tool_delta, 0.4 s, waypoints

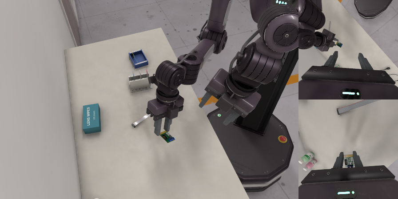R -9 763 492, -15 95 -27, 80 28 54, 29. L 133 578 422, -26 95 16, 77 31 -55, 66. Camera 850, -5 77 63, 100 7 0

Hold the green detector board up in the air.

R476498479509491584471 L491527547552492517451
